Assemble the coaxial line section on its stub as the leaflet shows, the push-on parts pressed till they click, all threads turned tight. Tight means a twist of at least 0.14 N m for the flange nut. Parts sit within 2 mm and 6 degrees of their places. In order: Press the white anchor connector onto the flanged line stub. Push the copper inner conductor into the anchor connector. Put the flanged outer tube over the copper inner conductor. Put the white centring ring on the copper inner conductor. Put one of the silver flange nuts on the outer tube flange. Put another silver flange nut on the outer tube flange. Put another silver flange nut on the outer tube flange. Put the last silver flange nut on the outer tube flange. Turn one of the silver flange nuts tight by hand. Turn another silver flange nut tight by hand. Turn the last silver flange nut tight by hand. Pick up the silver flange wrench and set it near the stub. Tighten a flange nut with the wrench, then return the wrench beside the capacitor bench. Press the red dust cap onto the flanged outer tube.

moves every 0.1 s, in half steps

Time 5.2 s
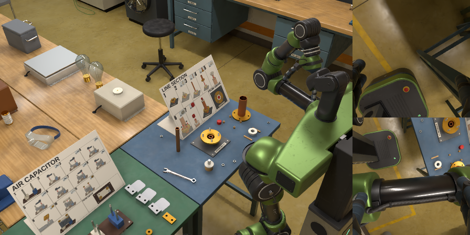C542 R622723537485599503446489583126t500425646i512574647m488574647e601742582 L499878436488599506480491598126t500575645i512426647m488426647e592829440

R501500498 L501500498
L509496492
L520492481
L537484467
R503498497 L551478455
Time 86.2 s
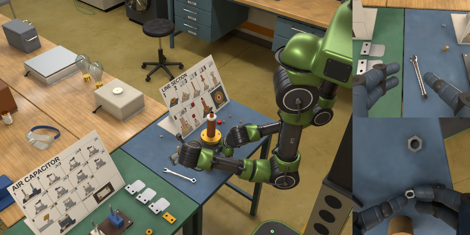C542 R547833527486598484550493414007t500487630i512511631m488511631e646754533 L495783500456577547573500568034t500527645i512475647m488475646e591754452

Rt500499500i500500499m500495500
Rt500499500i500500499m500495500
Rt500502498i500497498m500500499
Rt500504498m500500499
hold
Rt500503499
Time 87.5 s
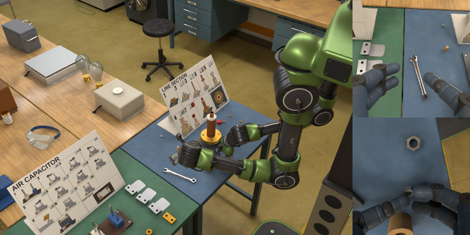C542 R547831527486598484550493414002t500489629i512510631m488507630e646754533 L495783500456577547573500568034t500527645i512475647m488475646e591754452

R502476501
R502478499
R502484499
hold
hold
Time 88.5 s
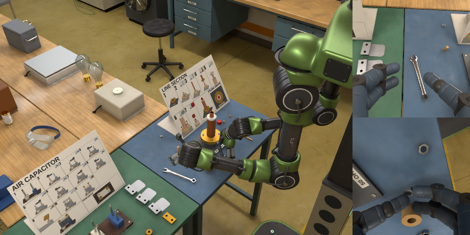C542 R548823534483597484547494412002t500489629i512510631m488507630e651754534 L495783500456577547573500568034t500527645i512475647m488475646e591754452

R521456588502510513500
R520454592502512513500
R516454593503512511500
R510454591503510509500
R506456592505510510500
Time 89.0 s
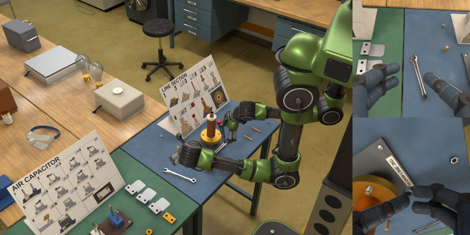C542 R551813555473595487540499408002t500489629i512510631m488507630e659755535 L495783500456577547573500568034t500527645i512475647m488475646e591754452

R500460588505508510500
R488480565504506507500
R477500541502504507500
R475514520
R477516506
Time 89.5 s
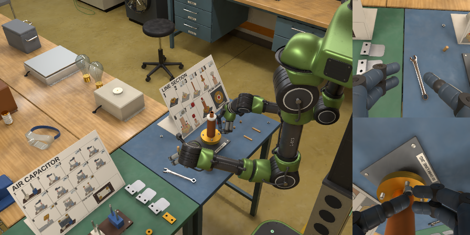C542 R547811567468594490536503407002t500489629i512510631m488507630e656755535 L495783500456577547573500568034t500527645i512475647m488475646e591754452

R482514499
R484514497
R490510499
R496504499
hold
hold
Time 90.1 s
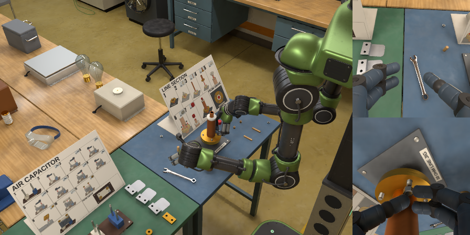C542 R544814567467594490536503407002t500489629i512510631m488507630e653754536 L495783500456577547573500568034t500527645i512475647m488475646e592754452

hold
R502504499
R502508499
R502510499
R502510501
R502508501
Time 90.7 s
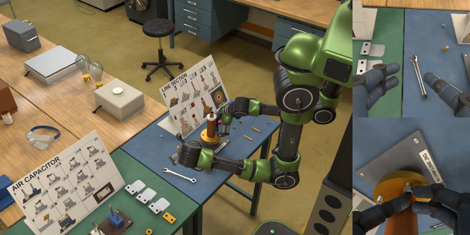C542 R544816567467594490536503407002t500489629i512510631m488507630e653754536 L495783500456577547573500568034t500527645i512475647m488475646e592754452

R502508501
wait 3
Ri500499500
Rt500501500i500499500
Rt500498500i500502500m500502500
Rt500497500i500503500m500503500
Rt500495500i500505500m500505500
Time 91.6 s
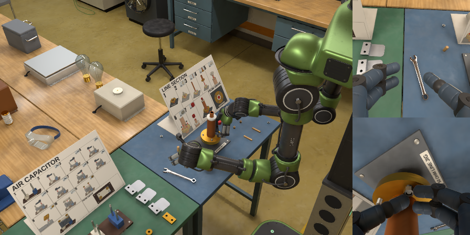C542 R544817567467594490536503407005t500488629i512512631m488509630e652754536 L495783500456577547573500568034t500527645i512475647m488475646e591754452

Rt500495500i500505500m500507500
hold
Ri500501499
R506494500m500502501
R515486500
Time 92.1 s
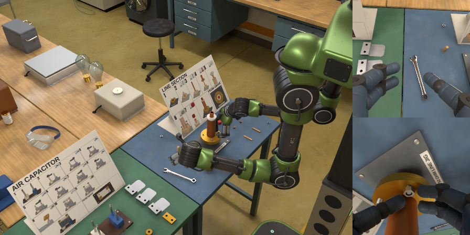C542 R544816567467594490536503407015t500484629i512516631m488515630e653754536 L495783500456577547573500568034t500527645i512475647m488475646e592754452

R521480500
R523476499
R521480500
hold
hold
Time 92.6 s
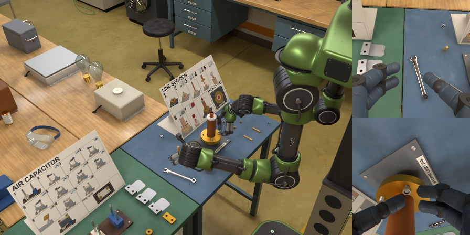C542 R548813567467594490536503407015t500484629i512516630m488516631e657755535 L495783500456577547573500568034t500527645i512475647m488475646e592754452

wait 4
R500498500
hold
hold
hold
Li500499500
Lt500507502i500492502m500493502
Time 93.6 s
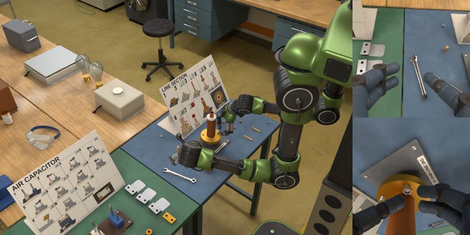C542 R548813567467594490536503407015t500484629i512516630m488516631e656755535 L495783500456577547573500568034t500527645i512475647m488475646e592754452

Lt500522505i500478504m500477504
Lt500534503i500462502m500466503
Lt500539498i500461498m500460498
Lt500528496
Lt500516496i500485496m500484496
